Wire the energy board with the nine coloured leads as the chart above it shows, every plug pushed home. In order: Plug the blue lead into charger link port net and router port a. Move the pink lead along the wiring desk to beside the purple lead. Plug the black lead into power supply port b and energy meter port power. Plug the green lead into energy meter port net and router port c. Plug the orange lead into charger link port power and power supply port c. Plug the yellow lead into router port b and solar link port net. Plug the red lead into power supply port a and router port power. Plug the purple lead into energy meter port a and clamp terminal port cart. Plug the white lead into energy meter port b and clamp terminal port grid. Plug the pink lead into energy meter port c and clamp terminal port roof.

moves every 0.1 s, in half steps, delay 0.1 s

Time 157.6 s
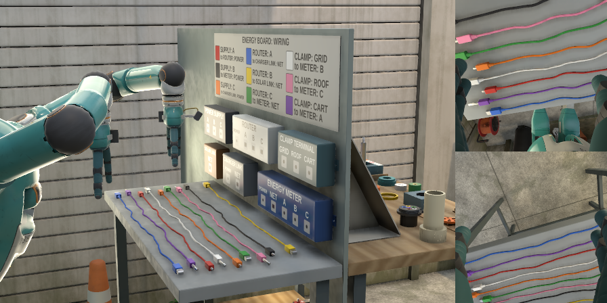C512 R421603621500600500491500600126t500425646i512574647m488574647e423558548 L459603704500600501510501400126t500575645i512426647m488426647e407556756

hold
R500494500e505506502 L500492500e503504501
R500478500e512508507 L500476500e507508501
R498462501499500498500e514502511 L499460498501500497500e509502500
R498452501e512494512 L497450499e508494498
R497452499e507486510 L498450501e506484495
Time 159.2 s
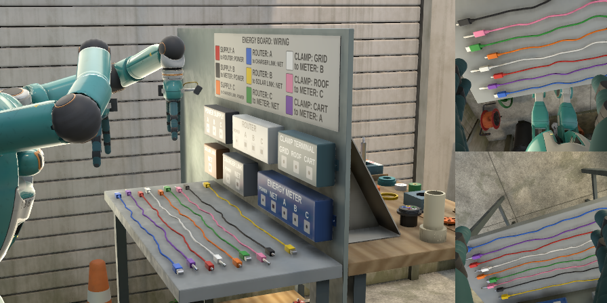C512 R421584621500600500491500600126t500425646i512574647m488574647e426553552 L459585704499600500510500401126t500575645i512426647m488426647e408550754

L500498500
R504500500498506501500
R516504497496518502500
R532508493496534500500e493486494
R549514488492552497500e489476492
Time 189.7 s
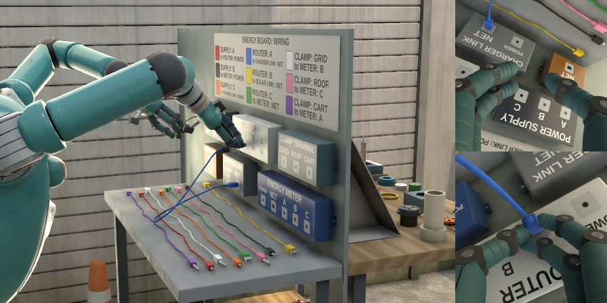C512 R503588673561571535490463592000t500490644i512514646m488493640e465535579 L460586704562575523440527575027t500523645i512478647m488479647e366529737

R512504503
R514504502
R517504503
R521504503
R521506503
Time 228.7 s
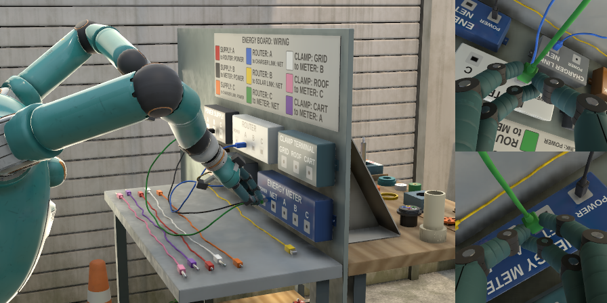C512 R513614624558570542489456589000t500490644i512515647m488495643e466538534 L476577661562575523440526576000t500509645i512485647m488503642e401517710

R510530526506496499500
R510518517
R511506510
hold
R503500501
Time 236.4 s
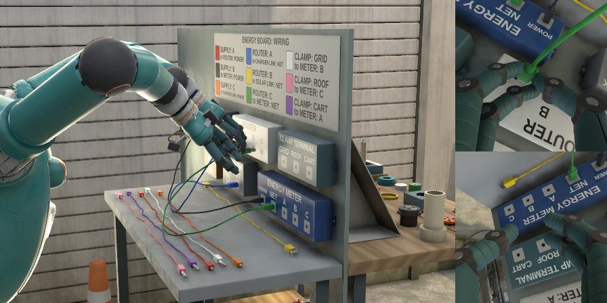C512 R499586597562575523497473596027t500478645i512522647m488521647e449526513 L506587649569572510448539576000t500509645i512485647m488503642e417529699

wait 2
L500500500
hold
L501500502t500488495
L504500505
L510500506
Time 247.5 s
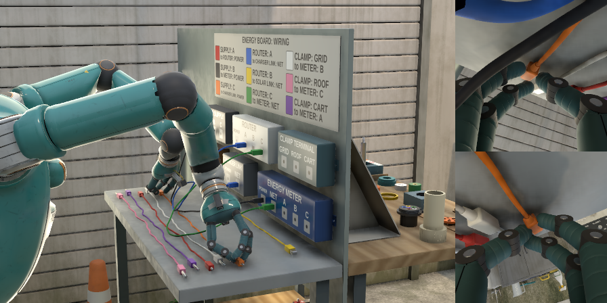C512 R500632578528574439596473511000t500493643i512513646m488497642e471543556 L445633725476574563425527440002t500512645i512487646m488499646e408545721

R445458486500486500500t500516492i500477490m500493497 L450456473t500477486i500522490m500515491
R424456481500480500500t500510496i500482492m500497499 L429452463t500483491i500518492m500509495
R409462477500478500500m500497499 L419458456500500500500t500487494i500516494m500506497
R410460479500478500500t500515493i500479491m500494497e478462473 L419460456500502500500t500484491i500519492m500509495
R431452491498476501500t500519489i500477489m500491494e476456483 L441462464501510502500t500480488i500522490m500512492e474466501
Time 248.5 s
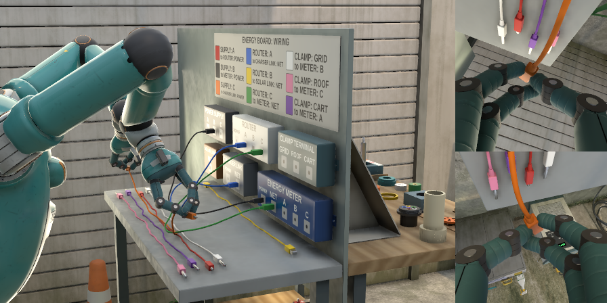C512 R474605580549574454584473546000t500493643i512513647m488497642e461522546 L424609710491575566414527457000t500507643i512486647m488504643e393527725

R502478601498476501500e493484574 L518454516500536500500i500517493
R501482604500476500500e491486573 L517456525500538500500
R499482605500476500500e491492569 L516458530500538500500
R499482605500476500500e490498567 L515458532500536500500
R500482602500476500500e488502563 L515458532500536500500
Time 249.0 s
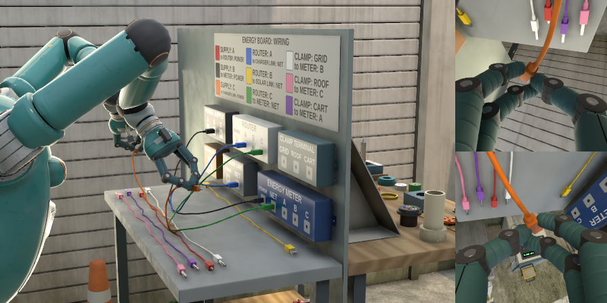C512 R475598608559574466571473564000t500492644i512513647m488498643e459518566 L429596714514574565404527490000t500508644i512486647m488503644e378524730

R500482602502474499500e485502561 L515458532500538500500
R495486602502474499500e484504559 L515458532500538500500
R489490603502476499500e483508561 L518456533500538500500
R482498602499476498500e481514567 L518458533500538500500
R475504601499474498500e478516566 L516458534502538499500
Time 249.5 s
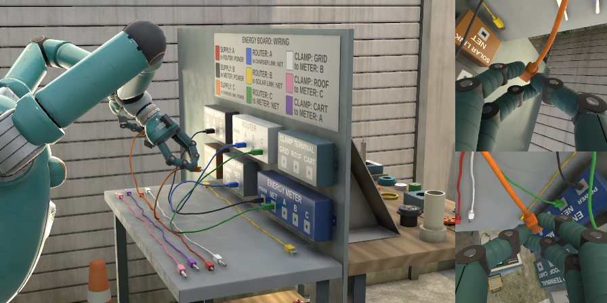C512 R475594637565574481555472579000t500492644i512513647m488498643e455519583 L435584723536575556407527523000t500508644i512486647m488503644e357529738

R472508600500474500500e476518562 L517466532502538499500
R470508599502476499500e471520565 L523476529500538500500
R470508599502476499500e470524563 L526488527500538500500
R471510598500474500500e469524557 L529498524500538500500
R479510592500474500500t500514493i500479490m500494496 L528504522500536500500
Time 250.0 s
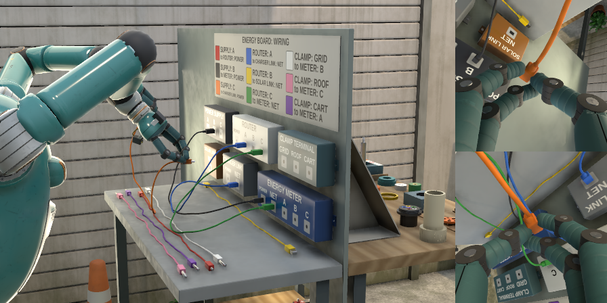C512 R467596665568573496535472590000t500492644i512513647m488498643e447525602 L441576731553574540421527555000t500508644i512486647m488503644e342537741

R491512584502476499500t500518491i500476489m500491495 L528504522500534500500
R515518564502476499500t500521488i500474486m500489493 L523502516500528500500
R538522546500474500500t500524486i500471485m500487492 L514502511500518500500
R552524535500474500500t500527483i500468482m500485490 L507500506502510499500
R557526531502476499500t500523486i500471484m500488493e524524491
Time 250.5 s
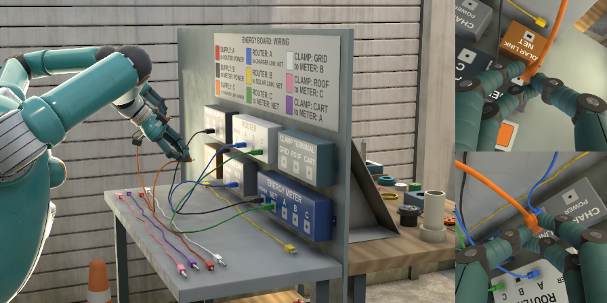C512 R468600686567573512512472595000t500493644i512513647m488496642e444533611 L447577736562574524439527574000t500508644i512486647m488503644e339541741

R556526529502476499500e520524495
R553524528499478498500
R541522520500482500500t500526484i500468482m500486491
R527512514502488499500t500521488i500472485m500489494
R513506505t500516492i500476488m500494496
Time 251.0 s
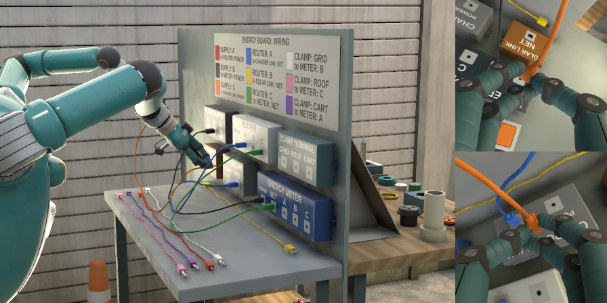C512 R482607694564573526492472596000t500493644i512513647m488495642e450540609 L448577736563574524440526576000t500508644i512486647m488503644e339541741

R504502500500498500500t500510495i500480491m500498499
R500500500
Rt500511495
hold
hold
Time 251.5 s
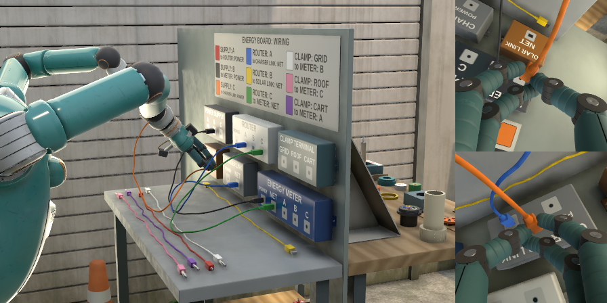C512 R484608695563572528490472595000t500492644i512513647m488497642e451541608 L448577736563574524440527576000t500508644i512486647m488503644e339541741

R502510508
R504520518t500513494m500496498
R506532526499502503500
R508538531497502504500
R510538531
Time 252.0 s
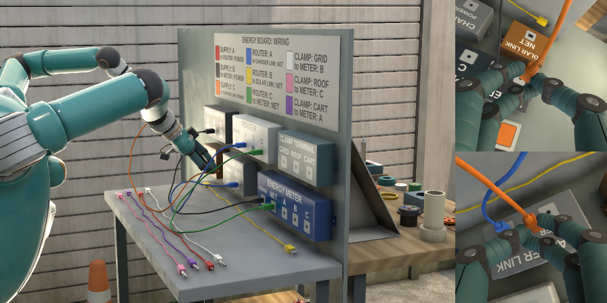C512 R485612698563573527491472596000t500491644i512513647m488497642e449546612 L448577736563574524440526576000t500508644i512486647m488503644e339541741

R513530527
R513518518500500500500
R513506509
R511500504
R508500503
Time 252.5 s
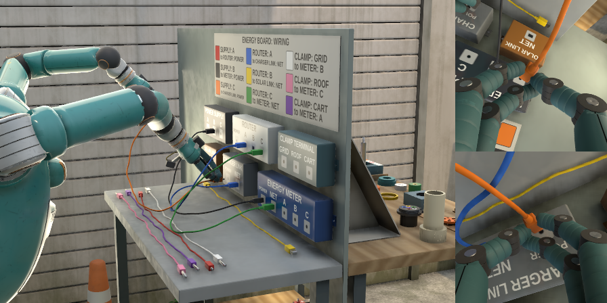C512 R488618705562574526491473596000t500491644i512513647m488496642e446555618 L448577736563574524440526576000t500508644i512486647m488503644e339541741

R508500503
R511500504
R511500504
R511502504
R513502505t500515493i500479490m500495497
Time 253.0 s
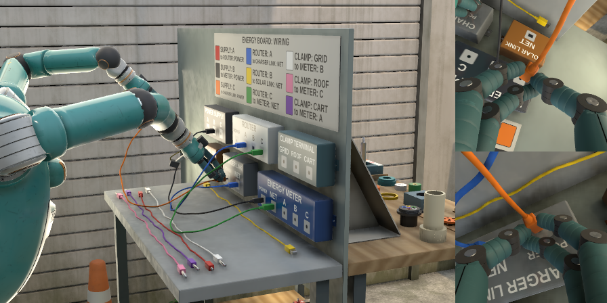C512 R491618706562574526491473596000t500491644i512513647m488496642e445557618 L448577736563574524440526576000t500508644i512486647m488503644e339541741

R515502504t500518490i500476488m500492495
R514502502500502500500t500522488i500474487m500489494
Rt500525485i500471484m500487492 L503502501
Rt500528482i500469482m500485490
Rt500531480i500466480m500484489
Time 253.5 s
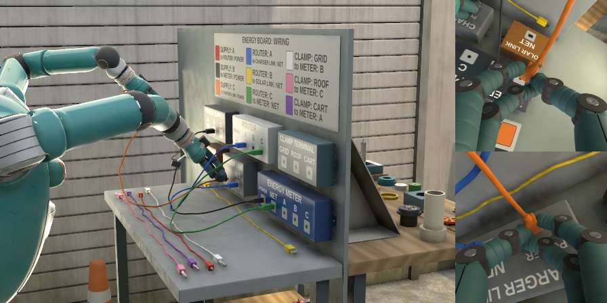C512 R492618706561574526492473596000t500492644i512512646m488495642e444559619 L447577736563574524440527576000t500508644i512486647m488503644e339541741

Rt500530480
R510498502
R509498505
R512498503
R517502503
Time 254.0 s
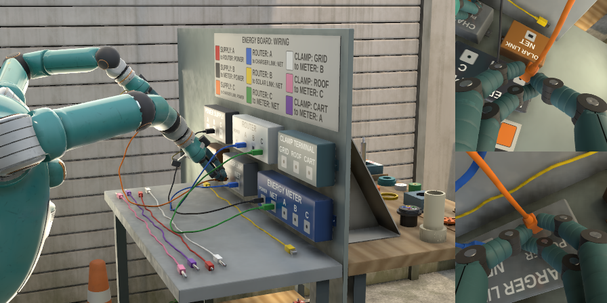C512 R492618706562574526492473596000t500493644i512512646m488494641e444559620 L447577736563574524440526576000t500508644i512486647m488503644e339541741

R521502501
R523502502
R524502504 L504502503498500501500
R519502502
R521500501t500531478i500469484
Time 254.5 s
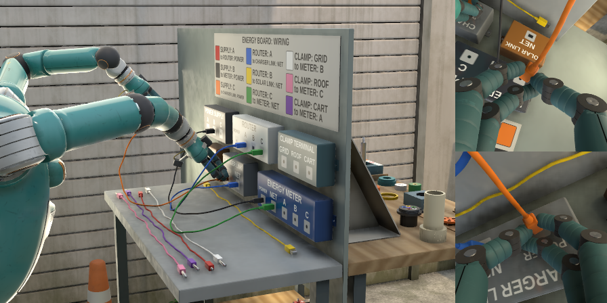C512 R493618707561575526492473596000t500493643i512512646m488494641e443560620 L447577736563574523440527576000t500508644i512486647m488503644e339541741

hold
hold
R512500501t500517491i500483493m500492495
R505500502t500499500i500499500m500499500
R503500501t500498500i500501500m500501500
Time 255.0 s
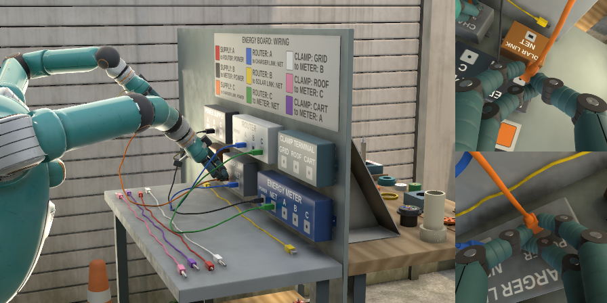C512 R493618707561574526491473596000t500492643i512513647m488494641e444560620 L447577736563574523440527575000t500508644i512486647m488503644e339541741

R503500501t500498500i500502500m500503500
R500500500t500498500i500503500m500504500
R496500502t500493500i500507499m500514502
R495498503t500492501i500508499m500520504
Rt500492502i500505500m500519505
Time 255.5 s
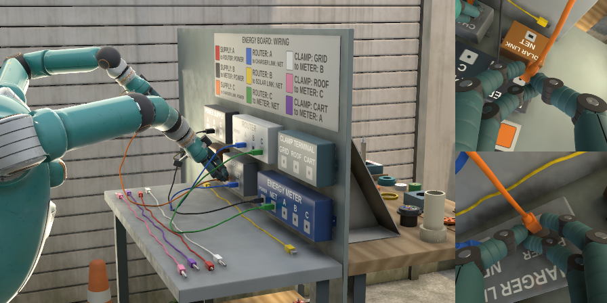C512 R493618707562574526492473596007t500486644i512519647m488502642e443560620 L448577736563574523440527575000t500508644i512486647m488503644e339541741

R496498500i500500501m500513503e498490501
R495498498t500497501i500498500m500512503e499488498
R492494497i500498500m500511503
R488486494m500509502
R478476491
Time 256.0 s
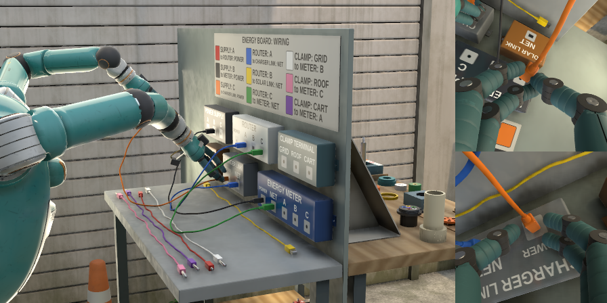C512 R491617707562574526492473596024t500480646i512520647m488521647e443557620 L448577736563574523440527575000t500508644i512486647m488503644e339540741

R468466489m500499500
R465466488m500497500
R470470488
R483482493
R495494498
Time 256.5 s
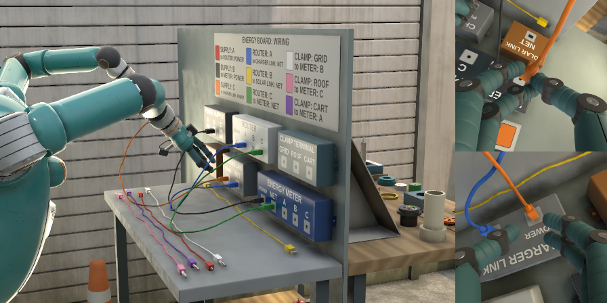C512 R483609704562574526492473596024t500479646i512520647m488521647e445548616 L448577736563574523440527575000t500508644i512486647m488503644e339541741

hold
hold
R492490493 L508498485
R483478484e504468485 L520496468
R472462469e506448475 L534494451501502497500
R461450456500502500500 L548492442501504497500
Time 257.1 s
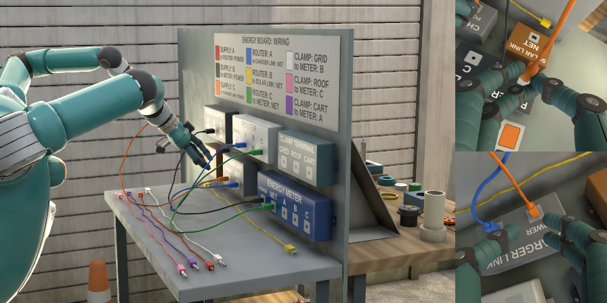C512 R481606702562574526492473596024t500479646i512520647m488521647e446544615 L450577733563574523440527575000t500508644i512486647m488503644e341539741

R458440449 L556494455502506499500
R460444444499502503500 L562500477
R474452437498504501500 L563502497499504498500
R490460427500504500500e515450442 L561504507498504496500
R505468422e519456433 L545504507501504497500
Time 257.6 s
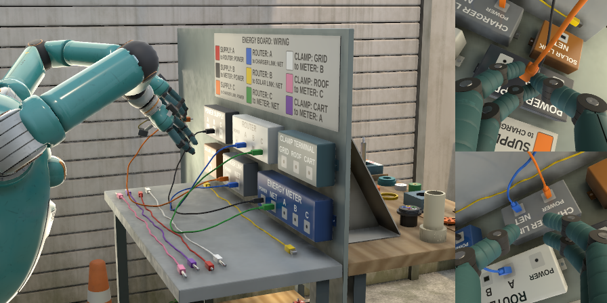C512 R471592687562574525494473596024t500479646i512520647m488521647e449528603 L465576724565573521444527578000t500508644i512486647m488503644e357531739

R514476422498502501500e521466432 L529502504
R511484439 L514500502
R508490461498502501500 L504500503
R503496483
R501498497
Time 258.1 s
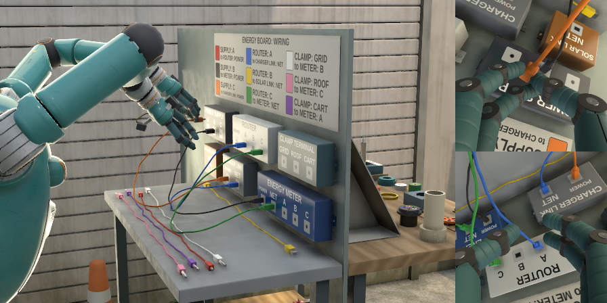C512 R473586669563574524495473596024t500479646i512520647m488521647e453520587 L473576725566573520445527579000t500508644i512486647m488503644e363530737

hold
hold
L506508495498500501500
L515518490
L524530484499500503500
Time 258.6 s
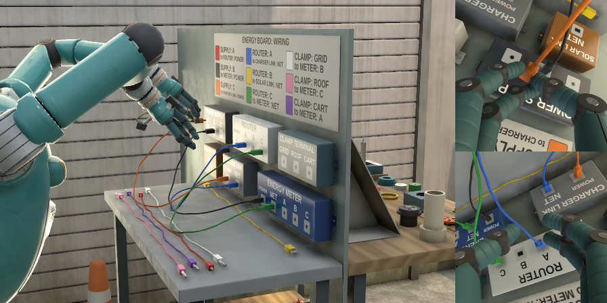C512 R473586669563574523496474596024t500479646i512520647m488521647e453520587 L474578724566573520445528579000t500508644i512486647m488503644e364530737

L527536483498498505500
L528534484
L528528489499500503500
L522516494
L514506502
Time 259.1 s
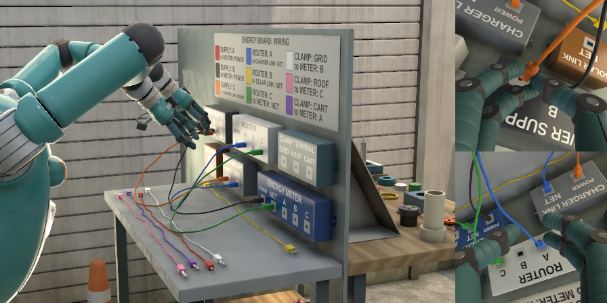C512 R473586669563575523496474596024t500479646i512520647m488521647e453520587 L481586720563575519444527578000t500508644i512486647m488503644e374530735

L511500504
L509500505
L509500505
L510500502
L510500502
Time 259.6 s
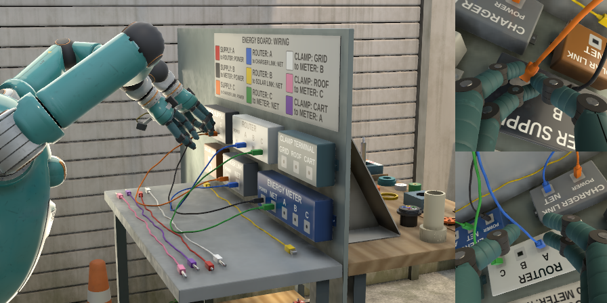C512 R473586669563574523496474596024t500479646i512520647m488521647e453520587 L484587722563575519444527578000t500508644i512486647m488503644e376530734

L511500504
L513500505
L514502507t500484491i500520490m500510494
L512502506t500480489i500523489m500513492
Lt500477486i500525487m500515490
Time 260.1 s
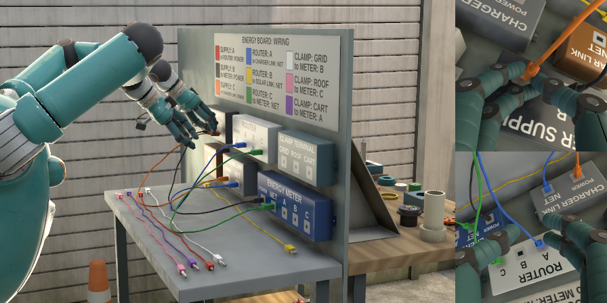C512 R472586669563574523496474596024t500479646i512520647m488521647e453520587 L486587722563575519444527578000t500508643i512487646m488504643e379530734

Lt500474483i500527486m500517489
Lt500471480i500530484m500519487
Lt500470480i500531483m500520487
L507504501m500519487
L508504498
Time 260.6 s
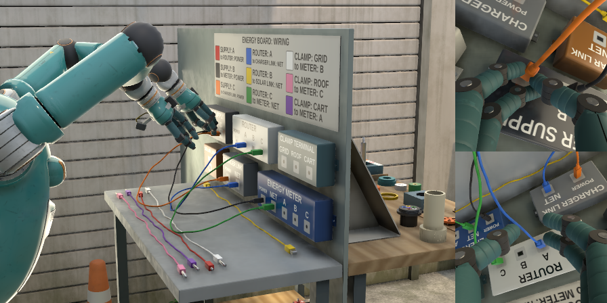C512 R473586669563574523496474596024t500479646i512520647m488521647e453520587 L486587722563576519444527578000t500507643i512487646m488506642e379530734

L512504501
L515504504
L518504505
L519506507
L521508508t500470479i500531484
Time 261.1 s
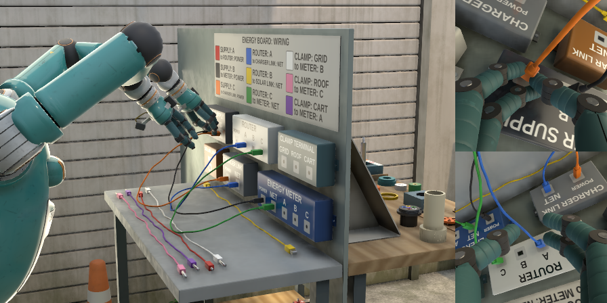C512 R472585669563574523495474596024t500479646i512520647m488521647e453520587 L486587722563576519444527578000t500507643i512487646m488506642e379531734

L524508509
hold
hold
L517502503
L517500503
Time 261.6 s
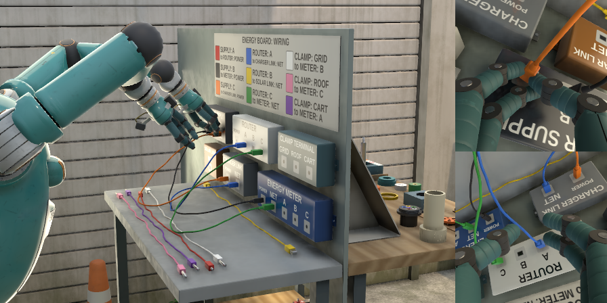C512 R472585669563574523495474596024t500479646i512520647m488521647e453520587 L487587723562576519444527578000t500506642i512487647m488507642e381531733

L515498504
L516496506
L520498506
L522500505
hold
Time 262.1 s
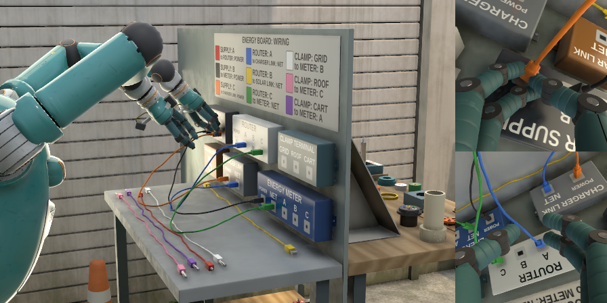C512 R472585669563574523495474596024t500479646i512520647m488521647e453520587 L488587723562576519444527578000t500506642i512487647m488507642e381531733

L520500506
hold
L520500506
L518498505
L513494505
L512492506
L516490506
L520492506
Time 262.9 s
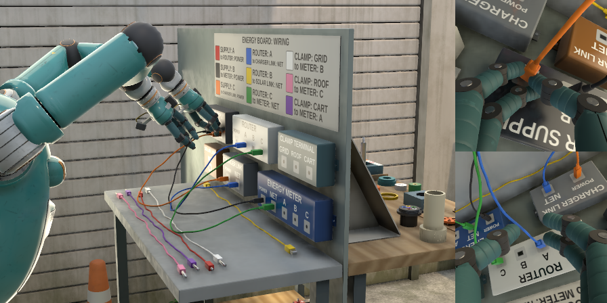C512 R473586669563574523496474596024t500479646i512520647m488521647e453520587 L488587723562576519444526578000t500506642i512486647m488507642e381531733

L522494505
L523496502
L523500502
L521504503
L520504506
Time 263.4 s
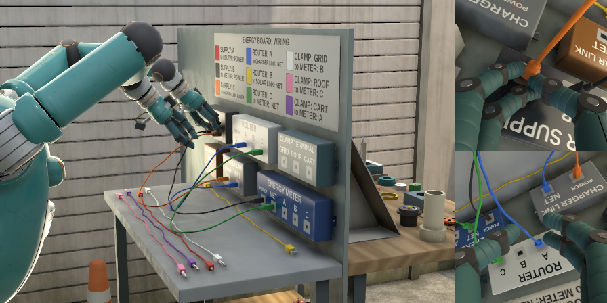C512 R472585669563574523495474596024t500479646i512520647m488521647e453520587 L488587723562576519444526578000t500506642i512487647m488507642e381531733

L520504508
L519500511
L519498511
L520498508
L520496506
L520498506
Le507492492
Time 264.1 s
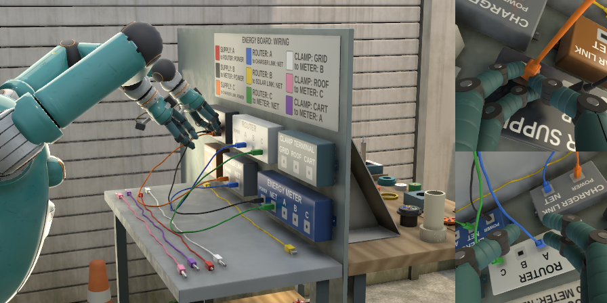C512 R472585669563574523496474596024t500479646i512520647m488521647e453520587 L488587723562576519444526578000t500506642i512486647m488508642e381531733

hold
hold
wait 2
L521500508
hold
hold
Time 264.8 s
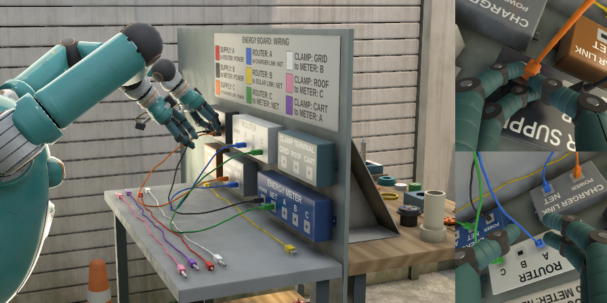C512 R472585669563574523495474596024t500479646i512520647m488521647e454520587 L488587723562576519444527578000t500506642i512486647m488508641e381530733

hold
L512500503t500484491i500517493m500509494
L504498500t500501500i500501500m500501500
L502498499t500501500i500499500m500499500
L502500499t500502500i500497500m500498500
L501500497t500502500i500497500m500496500
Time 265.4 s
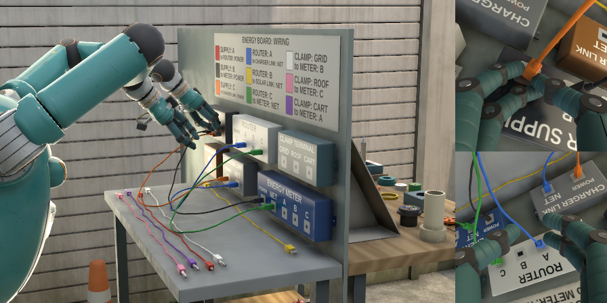C512 R473586669563575523496474596024t500479646i512520647m488521647e454520587 L488587723563575519444527578000t500509643i512485647m488507642e380530733

Lt500508501i500493499m500485502
L500500496501500502500t500509502m500478504
L497500495i500498500m500478505
L498498496t500505502m500478505
L499498498t500503501m500480504
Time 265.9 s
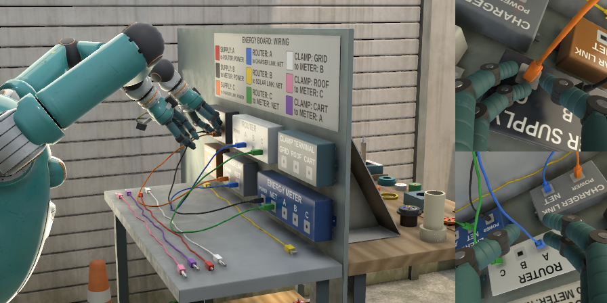C512 R473586669563574523496474596024t500479646i512520647m488521647e454520587 L487587722562576519444526578016t500518644i512479647m488491643e380530733

L495492498i500501500m500481504
L489484496m500483504
L480474490m500486503
L470468488t500501501m500492502
L465466488m500505500
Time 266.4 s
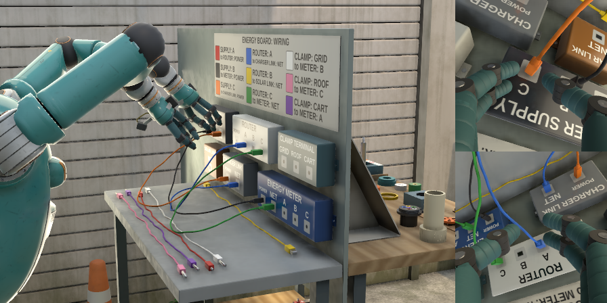C512 R473586669562575523496474596024t500479646i512520647m488521647e454520587 L484582720563576519444526578028t500520645i512480647m488470648e377529733

L468470489m500510499
L481482493
L495494498m500506499
hold
hold
